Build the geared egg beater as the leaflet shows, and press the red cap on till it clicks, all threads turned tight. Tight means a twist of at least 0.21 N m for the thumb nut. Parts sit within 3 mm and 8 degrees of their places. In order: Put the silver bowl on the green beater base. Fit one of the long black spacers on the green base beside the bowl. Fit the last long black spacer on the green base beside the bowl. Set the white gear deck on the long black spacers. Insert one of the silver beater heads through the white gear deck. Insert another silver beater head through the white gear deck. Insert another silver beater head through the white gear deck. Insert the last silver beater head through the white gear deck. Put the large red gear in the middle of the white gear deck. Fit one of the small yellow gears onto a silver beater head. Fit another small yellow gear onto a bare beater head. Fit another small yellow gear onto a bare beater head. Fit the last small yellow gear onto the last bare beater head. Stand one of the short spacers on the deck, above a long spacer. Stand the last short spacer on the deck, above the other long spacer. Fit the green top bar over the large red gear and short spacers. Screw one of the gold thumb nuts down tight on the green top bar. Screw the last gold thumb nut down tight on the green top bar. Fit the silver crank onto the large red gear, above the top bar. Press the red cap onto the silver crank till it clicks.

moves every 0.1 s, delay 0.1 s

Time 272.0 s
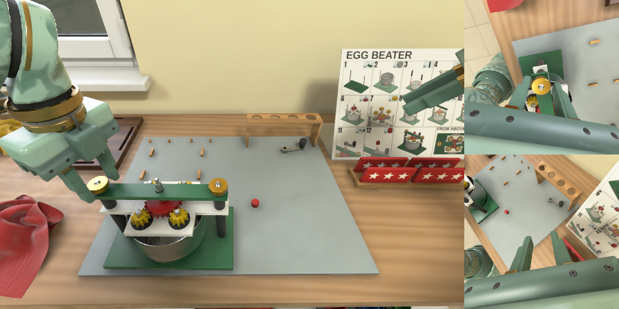C542 R578549338447579532551500586032e629523254 L446568308501600500545500589038e384540285 E500542

hold
hold
hold
L500499499500478500500
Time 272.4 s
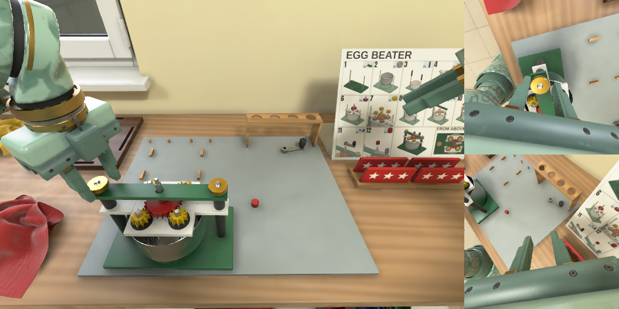C542 R578549338447579532551500586032e629523254 L447568308501600500545500589038e384540285 E500542

L499499499500456499500
L499500499500447499500
L499500499500446500500
L500499499500447500500
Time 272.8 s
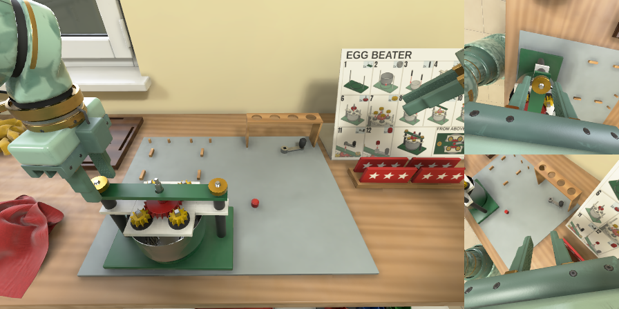C542 R578549338447579532551500586032e629523254 L446568308501600500484501599038e382533283 E500542

L500499499501447500500
L499499499501447500500
L499499499501447500500
L500500499500447499500
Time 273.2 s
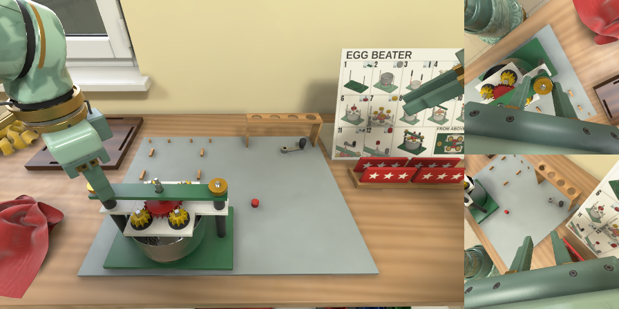C542 R578549338447579532551500586032e629523254 L446568308501600500418501557038e381526281 E500542

L500500500500446499500
L500499500501446500500
L500499499501447500500
L500499499500447500500
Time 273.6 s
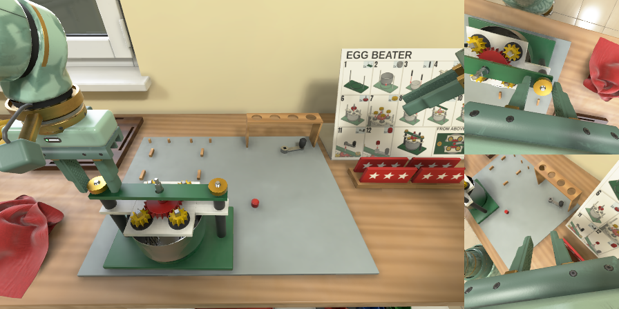C542 R578549338447579532551500586032e629523254 L447568308501600500402501480038e381520279 E500542

L499499499500446500500
L499499499500447500500
L500500499501447500500
L500500499501447500500
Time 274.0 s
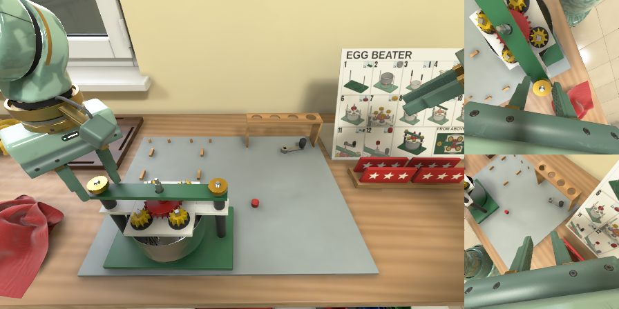C542 R578549338447579532551500586032e629523254 L446568308501600500446501416038e381514276 E500542

L500499499500447500500
L499499499500446500500
L499499500501447500500
L500499500501447500500
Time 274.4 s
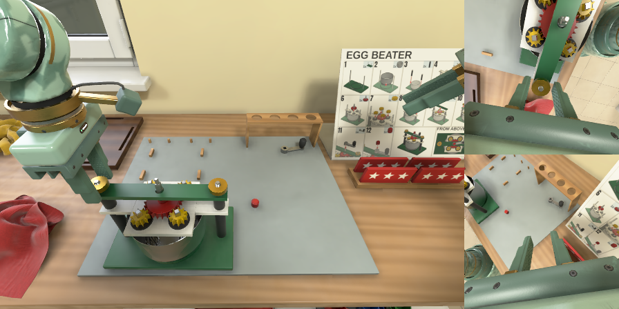C542 R578549338447579532551500586032e629523254 L446568308501600500524500403038e383507274 E500542

L500499499501447500500
L500500499501447500500
L500500499500447500500e502493497
L500499499500447500500e500500500
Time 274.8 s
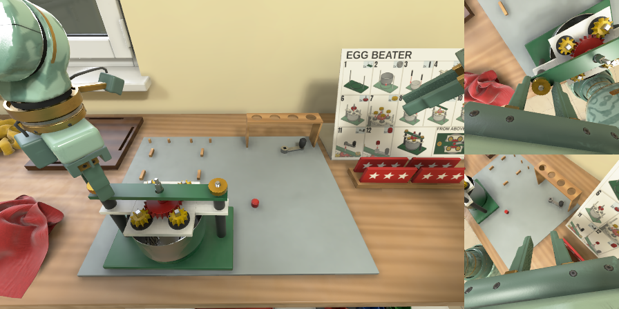C542 R578549338447579532551500586032e629523254 L447568308501600500587499450038e385502272 E500542

L499499500501447500500e499502500
L500499500501447500500e499501500
L500500499501447500500e500500500
L500500499501446500500e499499499
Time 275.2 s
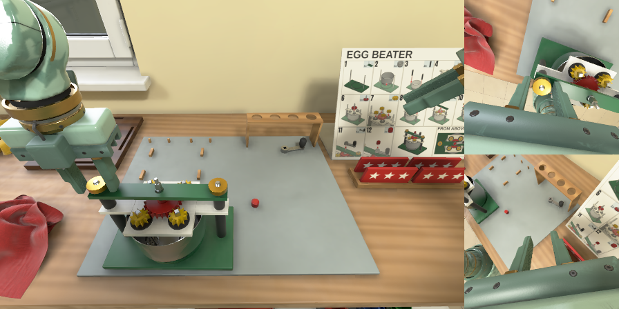C542 R578548338447579532551500586032e629523254 L446568308501600500596499527038e385502272 E500542

L500500499501450500500e500497498
L500499500501469500500
L500499500500489500500
hold
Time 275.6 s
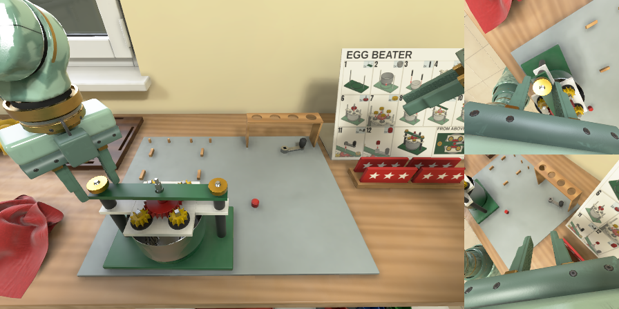C542 R578549338447579532551500586032e629523254 L446568308501600500565499576038e385501271 E500542

L500500499500500500480
hold
hold
hold
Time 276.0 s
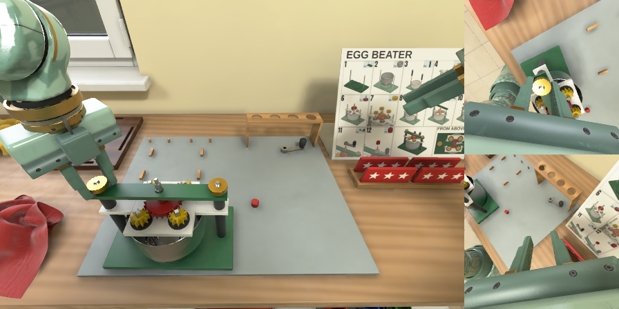C542 R578548338447579532551500586032e629523254 L447568308501600500565499576029e385501271 E500542

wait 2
L500499499500523500500
L500499499499545500500
L500499499499553500500
L500499499499554500500
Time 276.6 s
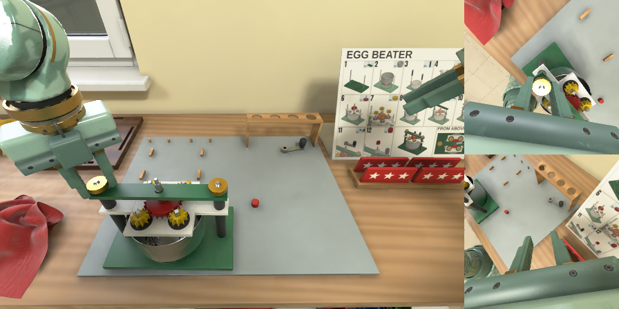C542 R578548338447579532551500586032e629523254 L447568308501600500591499542029e383506273 E500542

L501499499499554500500
L501499499499553500500
L501499500500553500500
L501499500500554500500
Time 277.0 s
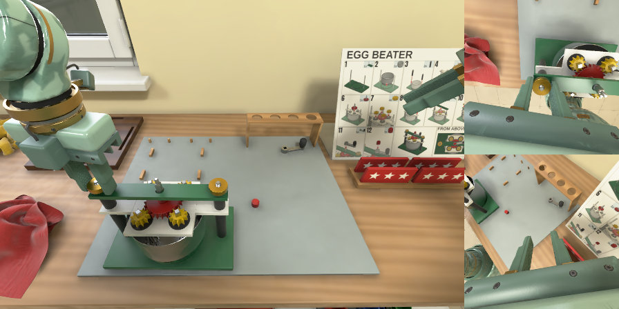C542 R578548338447579532551500586032e629523254 L446568308501600500593499464029e382513276 E500542

L502499500499553500500
L502499500499553500500
L502499500499553499500
L502499500499554499500
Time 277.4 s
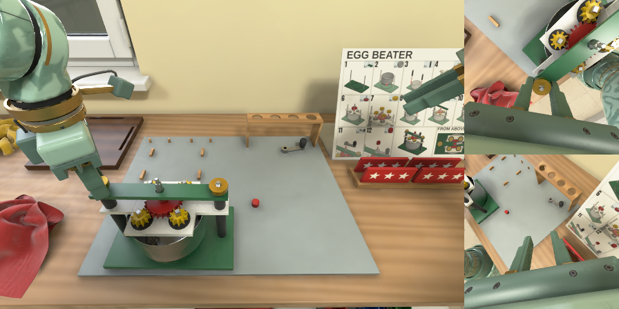C542 R578548338447579532551500586032e629523254 L446568308501600500538500408029e381519278 E500542

L502499500500554500500
L503499500500553500500
L503499500500553500500
L503499500499554500500
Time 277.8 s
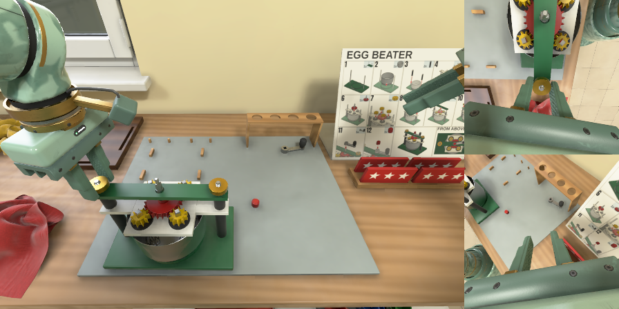C542 R578548338447579532551500586032e629523254 L446568308501600500460500408029e381526280 E500542

L503499500499554500500
L503499500500554500500
L503499500500554500500
L503499500500554500500
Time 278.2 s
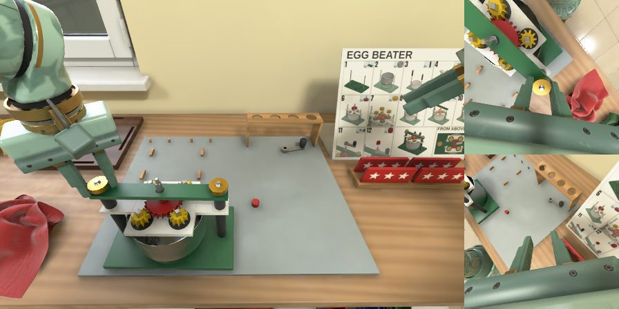C542 R578548338447579532551500586032e629523254 L446568308501600500406501466029e382532282 E500542

L503499500500553500500e502508503
L503499500500553500500e501502501
L503499500499554500500e501500501
L503499500499553500500e500501501
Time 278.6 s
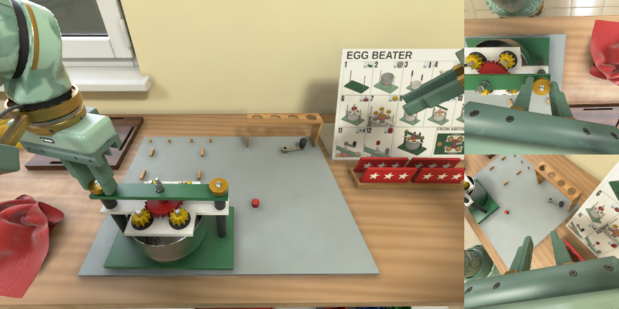C542 R578549338447579532551500586032e629523254 L446569308501600500410501544028e382535283 E500542

L503499500500553500500e501499501
L502499500500554500500e502498501
L502499500500554500500
L503499500500553500500
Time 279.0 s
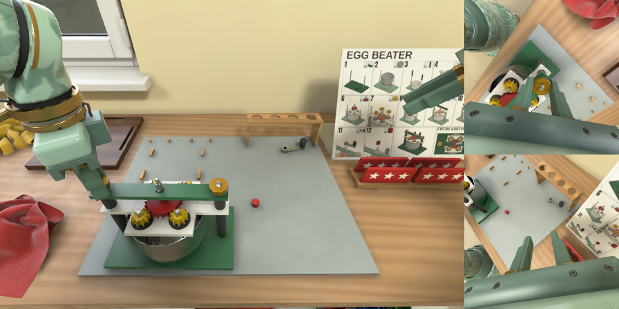C542 R578548338447579532551500586032e629523254 L446568308501600500469500595028e382535283 E500542

L503498500500554500500
L503498500500550500510
L503498501500531500500
L503499500500511500500
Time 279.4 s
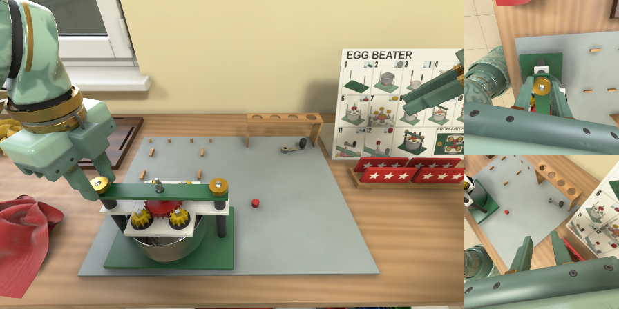C542 R578549338447579532551500586032e629523254 L446568308501600500542500591039e384540285 E500542

L501500499
hold
hold
hold
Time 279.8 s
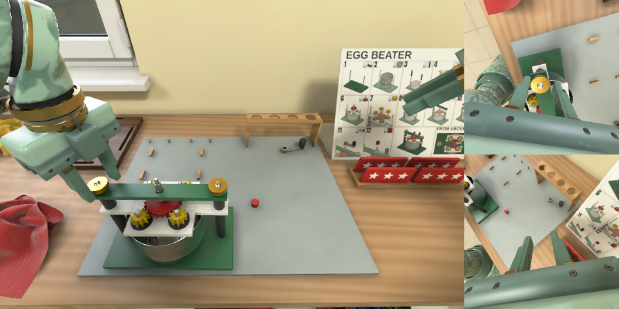C542 R578549338447579532551500586032e629523254 L447568308501600500545500589038e384541286 E500542

L500500499500477499500
L499500499500455499500
L499499499500448500500
L499499499500447500500
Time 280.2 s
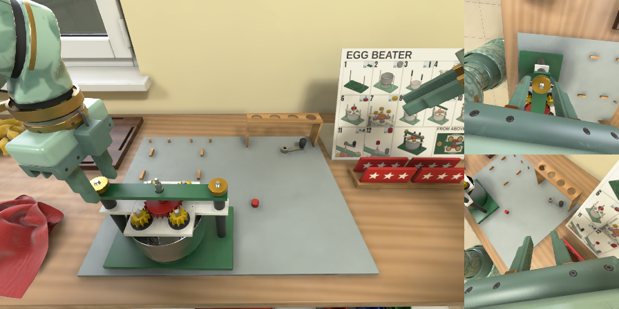C542 R578549338447579532551500586032e629523254 L447568308501600500494500600038e382536284 E500542

L500499500501447500500
L500499499501446500500
L499499499500447499500
L499500499500447499500
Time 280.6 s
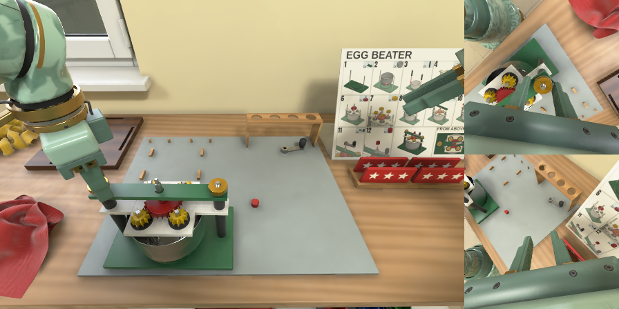C542 R578549338447579532551500586032e629523254 L446568308501600500424501565038e381529281 E500542

L500500500501447500500
L500499499501447500500
L500499499500447500500
L499499499500446500500
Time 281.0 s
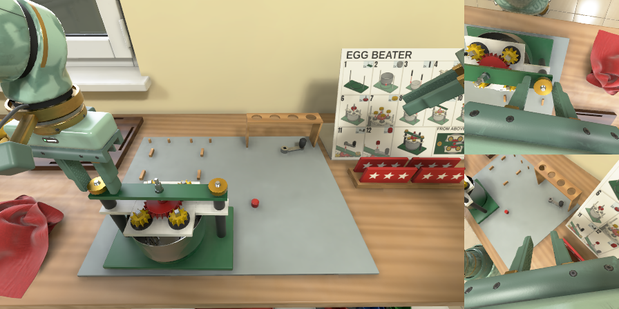C542 R578549338447579532551500586032e629523254 L446568308501600500401501490038e381522279 E500542

L499499500501447500500
L500499499501447500500
L500500499500447500500
L500500499500447500500
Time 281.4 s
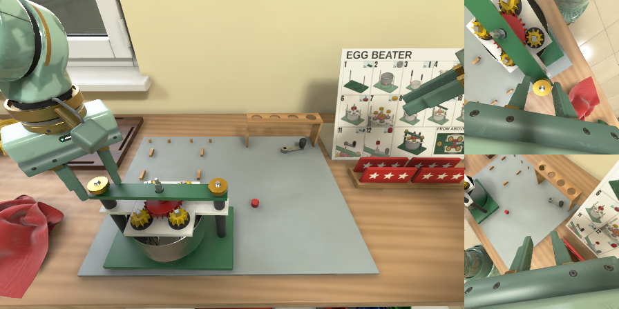C542 R578549338447579532551500586032e629523254 L447568308501600500438501421038e381516277 E500542

L499499499501447500500
L499499499501447500500
L500499499501446500500
L500499500500446500500
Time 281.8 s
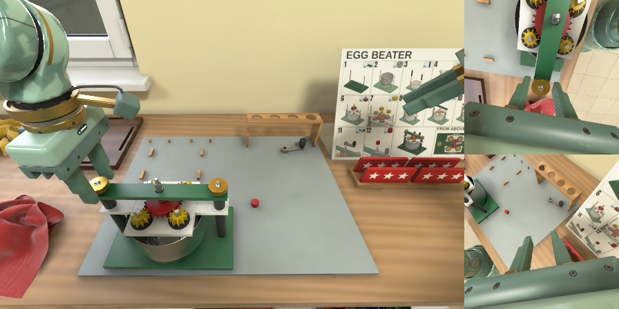C542 R578549338447579532551500586032e629523254 L447568308501600500514500401038e382509275 E500542

L500499500500447500500
L499499499501447500500
L499500499501447500500
L500500499501447500500e502493497
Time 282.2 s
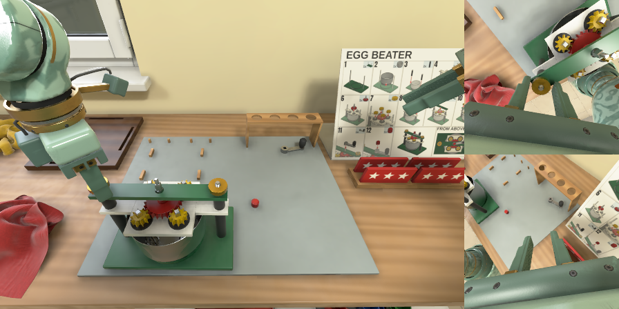C542 R578549338447579532551500586032e629523254 L446568308501600500581499442038e384503272 E500542

L500499500501447500500e500500500
L500499500501447500500e499501500
L500500499501446500500e499501500
L500500499501446500500e500500500
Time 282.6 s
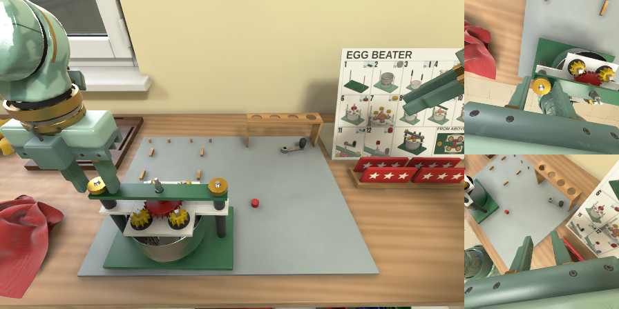C542 R578549338447579532551500586032e629523254 L447568308501600500598499518038e384503272 E500542

L500499500501447499500e500499499
L500499500500451499500
L499499499500469500500
L500500499500489500500
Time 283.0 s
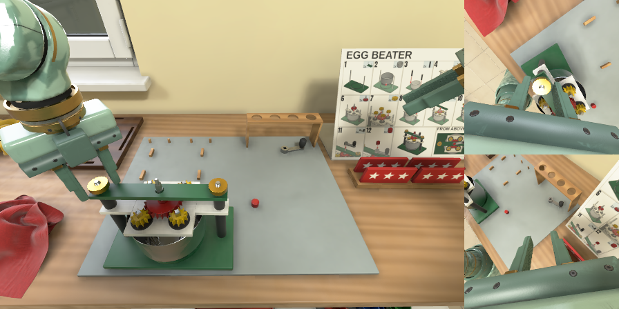C542 R578549338447579532551500586032e629523254 L446568308501600500566499575038e385500271 E500542

hold
L499500499500500500480
hold
L500499499
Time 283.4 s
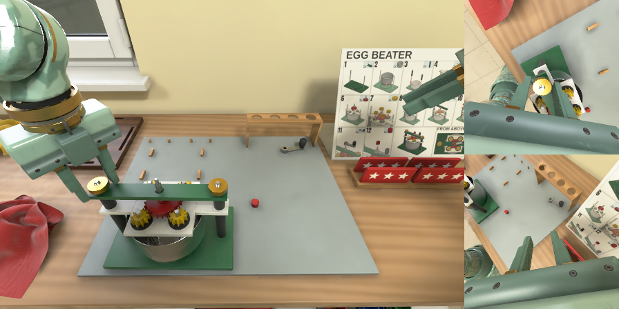C542 R578549338447579532551500586032e629523254 L446568308501600500565499576029e385500271 E500542

hold
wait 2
L500499499500522500500
L500499499500544500500
L500499499499552500500
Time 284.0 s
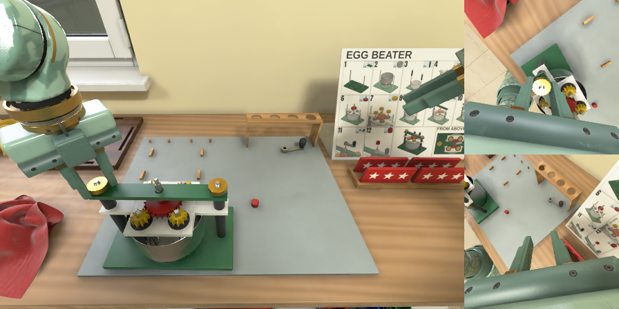C542 R578549338447579532551500586032e629523254 L446568308501600500586499552029e384503272 E500542

L501499499499552500500
L501499499499552500500
L501499499499551500500
L501499499500552500500
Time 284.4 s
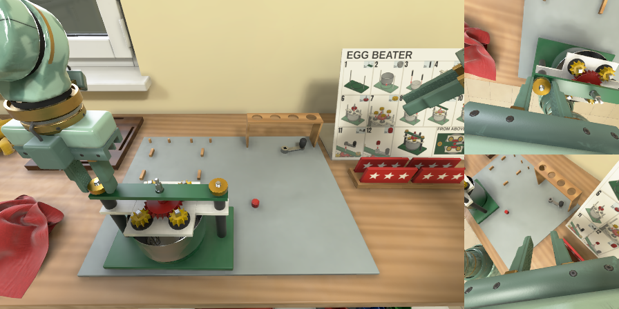C542 R578549338447579532551500586032e629523254 L446568308501600500597499477029e382510275 E500542

L501499499500552500500
L501499499500552500500
L501499499500552500500
L501499499499552500500
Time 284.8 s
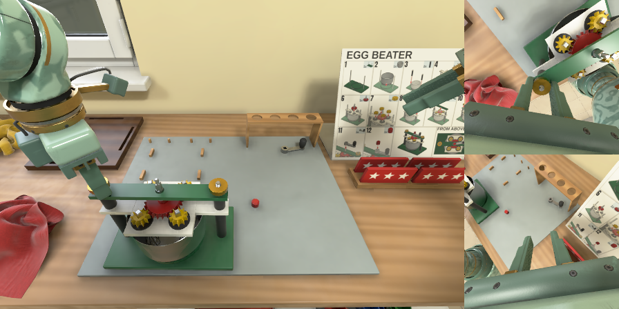C542 R578549338447579532551500586032e629523254 L446568308501600500553500415029e381517277 E500542

L502499499499552500500
L502499499500552500500
L502499499500552500500
L502499500500552500500
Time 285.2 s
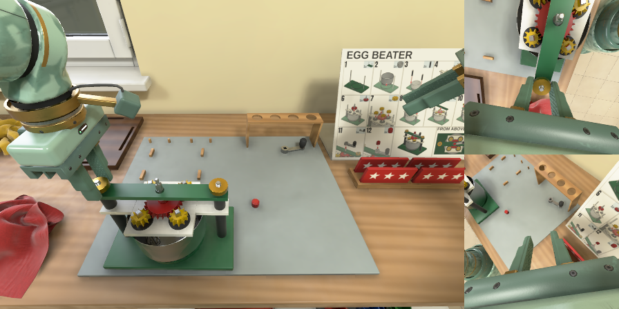C542 R578549338447579532551500586032e629523254 L446568308501600500478500403028e381523279 E500542

L502499500500552500500
L502499500500552500500
L502499500499552500500
L502499500499552500500
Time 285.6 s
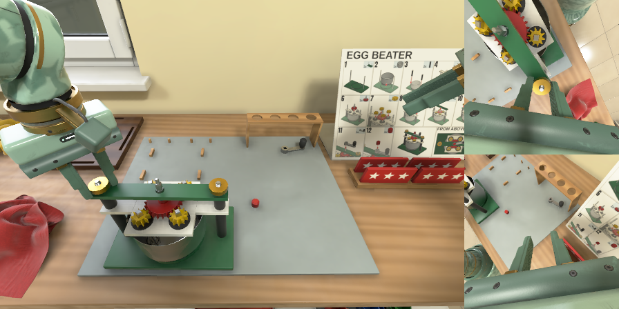C542 R578549338447579532551500586032e629523254 L446568308501600500415501447028e381529281 E500542

L503499500500552500500
L503499500500552500500
L503499500500552500500e503508504
L503499500500552500500e502502502
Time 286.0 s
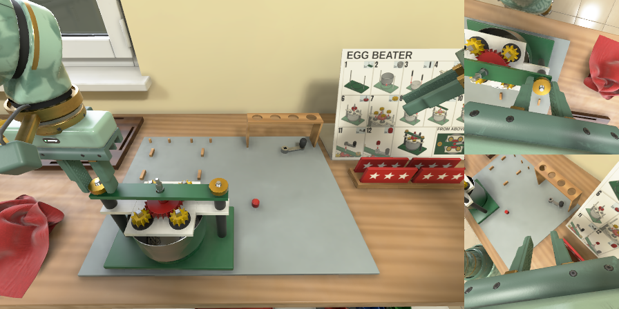C542 R578549338447579532551500586032e629523254 L446568308501600500402501522028e382534283 E500542

L503499500500552500500e501500501
L503498500500551501500e502500502
L503498500500552501500e500500501
L503498500500552500500e501500501
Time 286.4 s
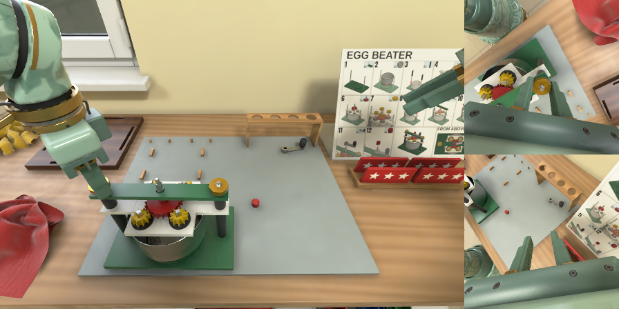C542 R578549338447579532551500586032e629523254 L446568308501600500446500584028e382535283 E500542

L503498500500550500500e501500501
L503498500500543500500
L502498500500534500500
L501499500500530500500
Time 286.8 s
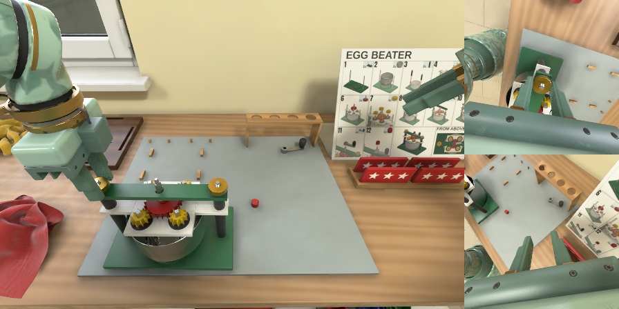C542 R578549338447579532551500586032e629523254 L446568308501600500506500600030e382537284 E500542

L500499501500527500500
L500499501500517501500
hold
L500499501501501500500
